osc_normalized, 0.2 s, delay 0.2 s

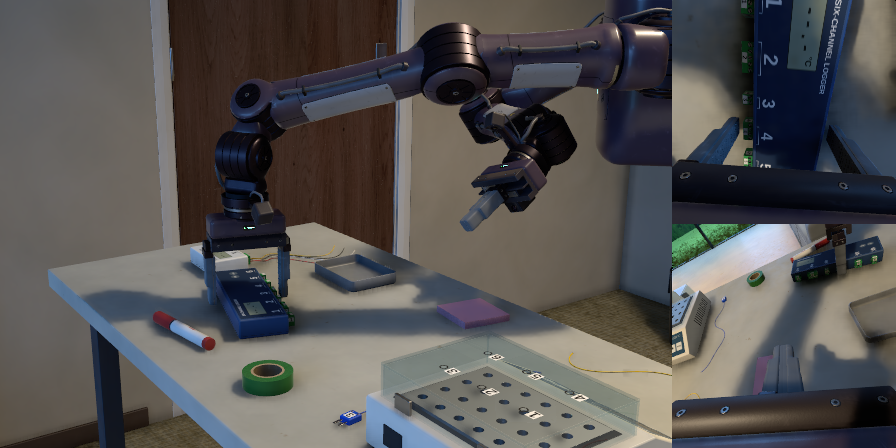R 336 236 123, 56 66 -50, 61 -74 -29, 0. L 659 331 22, 0 0 -100, 88 47 0, 97. Camera 288 1534 474, 19 -95 -27, -98 -19 0

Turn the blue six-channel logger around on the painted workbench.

[0.000, -0.001, 0.000, 0.000, 0.000, 0.000, 1.00, 0.001, -0.001, 0.000, 0.000, 0.009, -0.002, 0.26]
